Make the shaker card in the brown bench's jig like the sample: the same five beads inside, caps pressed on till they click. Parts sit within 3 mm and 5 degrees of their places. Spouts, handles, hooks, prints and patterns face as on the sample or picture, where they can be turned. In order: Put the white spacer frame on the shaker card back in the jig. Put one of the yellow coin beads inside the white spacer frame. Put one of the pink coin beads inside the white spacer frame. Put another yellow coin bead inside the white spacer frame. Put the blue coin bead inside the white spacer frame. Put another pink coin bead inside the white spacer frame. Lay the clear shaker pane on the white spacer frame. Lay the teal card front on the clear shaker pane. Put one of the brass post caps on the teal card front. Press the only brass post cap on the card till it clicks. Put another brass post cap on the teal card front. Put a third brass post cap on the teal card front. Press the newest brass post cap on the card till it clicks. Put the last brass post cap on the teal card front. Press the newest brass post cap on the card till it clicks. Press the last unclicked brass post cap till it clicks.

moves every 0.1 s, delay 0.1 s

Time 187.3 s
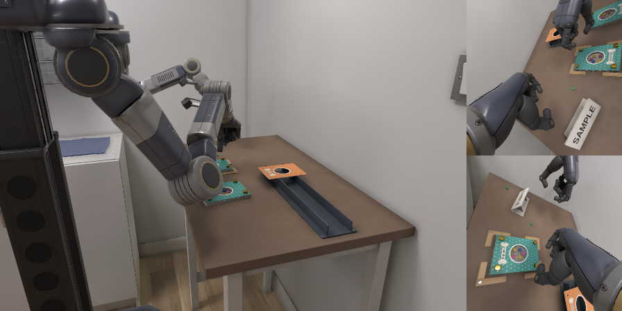C520 R494586493500600501521499598024t517519607i516574608m506543574r490540566l478539560e479574401 L486579551501600500413501549024t517481606i516426608m506457574r490460566l478461559e394555554

R500494449
R500494453
R501495458
R501497469
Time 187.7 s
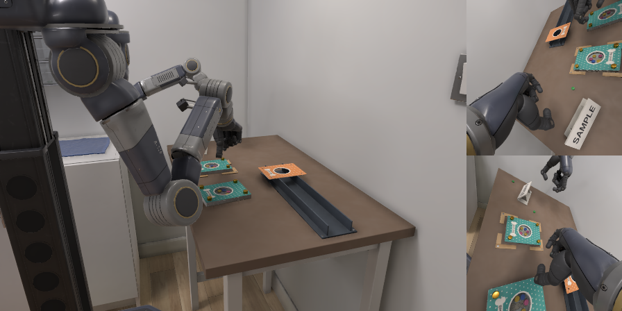C520 R494583473500600501521499598024t517519607i516574608m506543574r490540566l478539560e468580391 L486579551501600500413501549024t517481606i516426608m506457574r490460566l478461559e394555554

R500498480
R500499490
hold
hold
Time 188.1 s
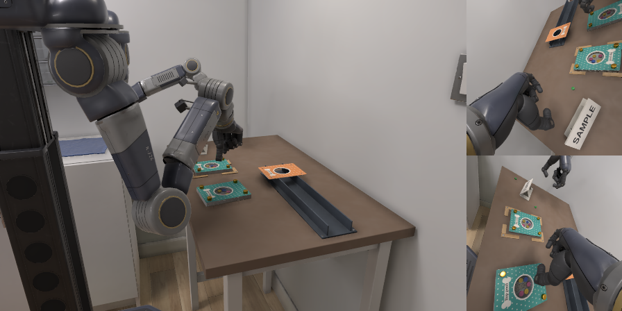C520 R494583468500600500521500598024t517519607i516574608m506543574r490540566l478539560e465581389 L486579551501600500413501549024t517481606i516426608m506457574r490460566l478461559e394555554

R499499499
hold
hold
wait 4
R499501505t501507500i501493500
